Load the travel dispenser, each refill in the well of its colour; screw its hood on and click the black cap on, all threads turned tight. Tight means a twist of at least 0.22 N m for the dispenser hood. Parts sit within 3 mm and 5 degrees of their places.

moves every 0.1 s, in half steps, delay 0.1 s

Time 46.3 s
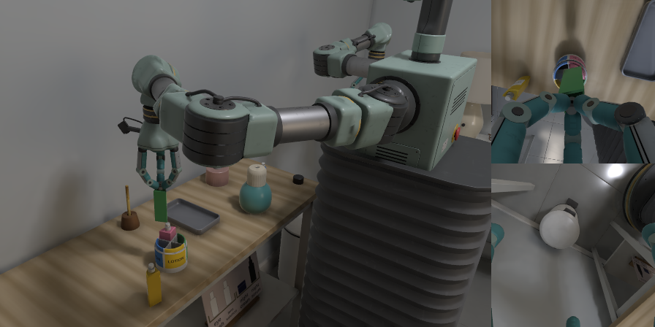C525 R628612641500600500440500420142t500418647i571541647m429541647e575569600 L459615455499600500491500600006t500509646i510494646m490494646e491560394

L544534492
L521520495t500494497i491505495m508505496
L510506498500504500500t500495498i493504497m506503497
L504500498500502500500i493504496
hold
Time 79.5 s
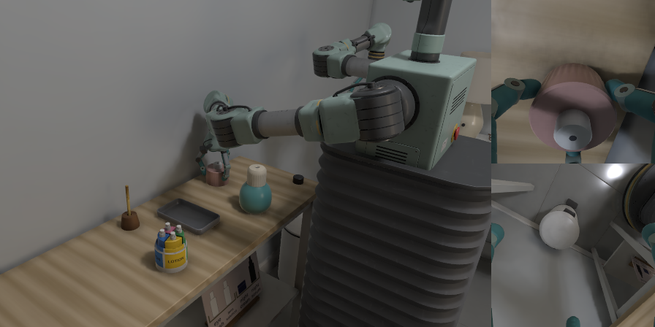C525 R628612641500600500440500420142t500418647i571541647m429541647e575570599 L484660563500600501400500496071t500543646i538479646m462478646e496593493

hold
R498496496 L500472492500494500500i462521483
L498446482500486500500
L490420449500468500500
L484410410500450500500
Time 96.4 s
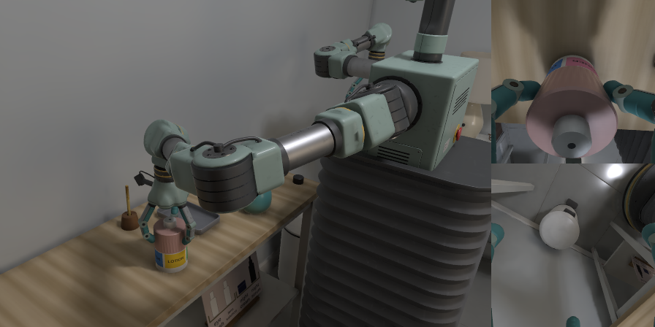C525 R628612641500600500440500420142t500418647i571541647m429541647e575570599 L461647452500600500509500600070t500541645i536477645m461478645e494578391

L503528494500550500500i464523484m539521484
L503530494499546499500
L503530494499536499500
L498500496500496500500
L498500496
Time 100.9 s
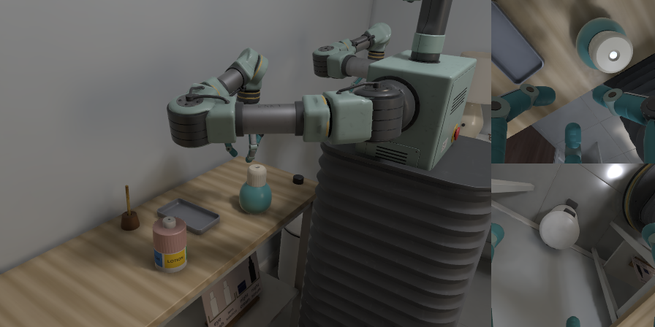C525 R628612641500600500440500420142t500418647i571541647m429541647e575570599 L510618512499600500570501571038t500529645i523487644m477487645e478574452

L620536640501532499500m494497502
L619542639500532500500e560532674
L617550638501532501500
L616558636501530501500
L612568632503530500500
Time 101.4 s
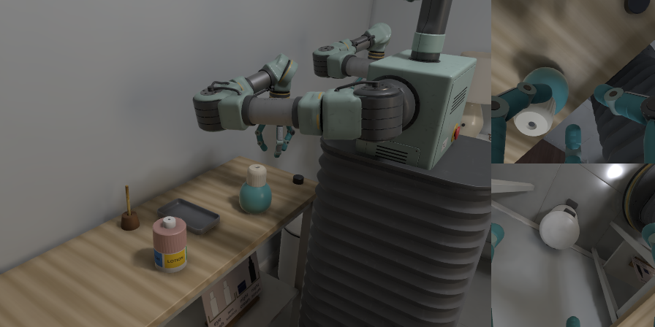C525 R628612641500600500440500420142t500418647i571541647m429541647e575570599 L531626538499600499583501556049t500533646i528484647m472484646e486578481

L609578626503528500500e600550624
L597594615503526500500e600554604
L586604599501524499500e595548589
L561602572503518500500
L538588544503514500500
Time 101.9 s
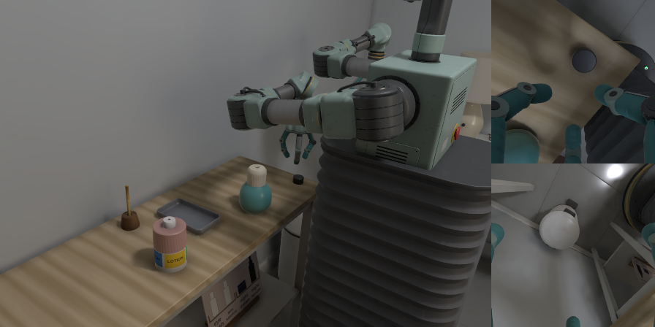C525 R628612641500600500440500420142t500418647i571541647m429541647e575570599 L551644562499600499592501540049t500533646i529484647m472484646e505586506

L517558519
L506530506
hold
hold
hold
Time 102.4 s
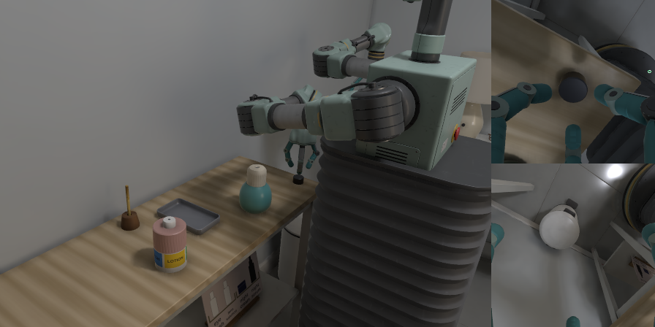C525 R628612641500600500440500420142t500418647i571541647m429541647e574570599 L554653566499600500593501536049t500533646i529484647m472484646e512592510

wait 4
L498496496
hold
hold
hold
L500522497
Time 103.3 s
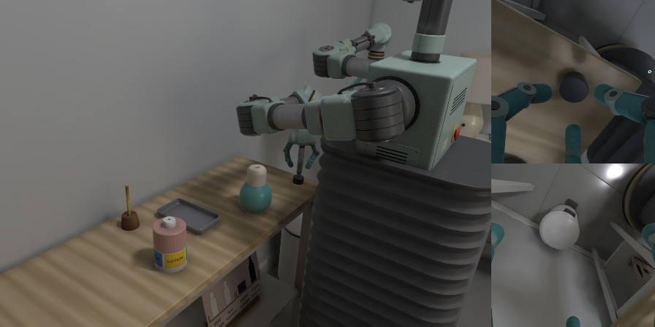C525 R628612641500600500440500420142t500418647i571541647m429541647e574570599 L554653566499600500593500536049t500533646i529484647m472484646e511592510

L501546499499500499500
L503562497
L503558497
L500538497
hold
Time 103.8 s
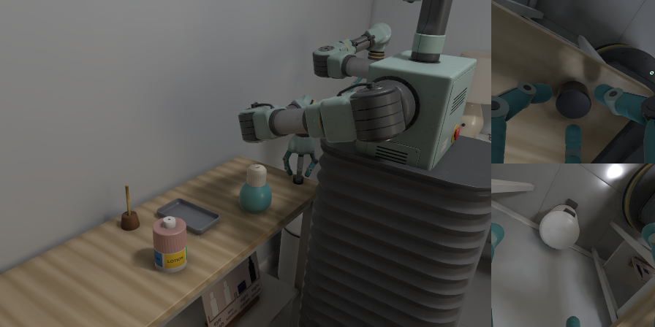C525 R628612641500600500440500420142t500418647i571541647m429541647e574570599 L554662566500600499593500536049t500533646i529484647m472484646e513597509

hold
hold
hold
Lt500495500i495503500m504502500
hold
Lt500495500m504502500
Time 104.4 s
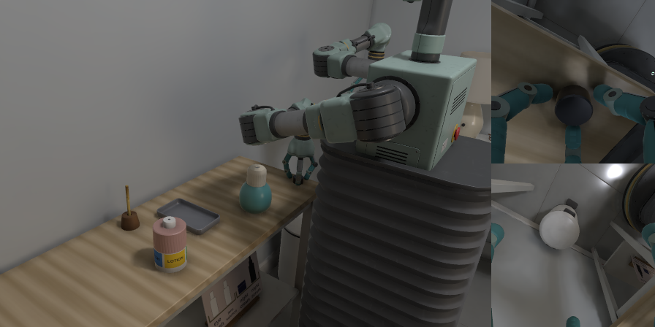C525 R628612641500600500440500420142t500418647i571541647m429541647e574570599 L554664566500600500593500536045t500530646i527485647m473485647e514598509

Lt500495500i495503500m504502500
Lt500495500i495503500m504502500
Lt500495500i495503500m504502500
Lt500501500i499500500m501501500
Lt500494498i492505496m508504497
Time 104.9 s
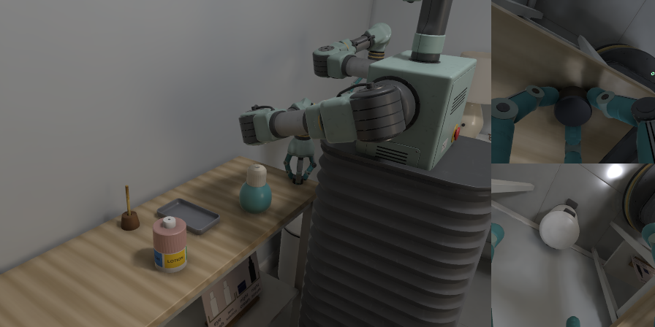C525 R628612641500600500440500420142t500418647i571541647m429541647e574570599 L554664566500600500593500536035t500525647i522487647m477487647e514598509

Lt500488495i484509492m515509493
Lt500483492i479513488m521512489
Li480512489
Lt500490496i486508494m514507494
hold
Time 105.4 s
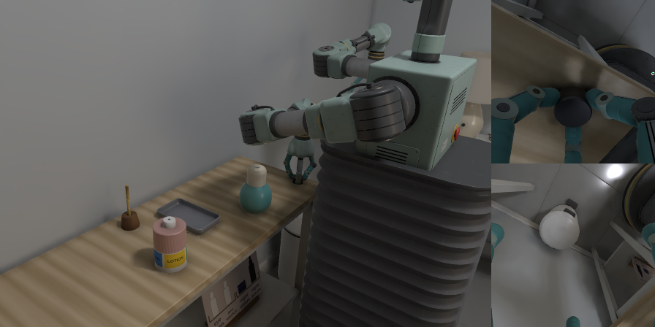C525 R628612641500600500440500420142t500418647i571541647m429541647e574570599 L554664566500600500593500536032t500523646i520488646m479488646e514598509

Li486508493m514508494
hold
hold
L500472497
L500444494500496500500e490476502
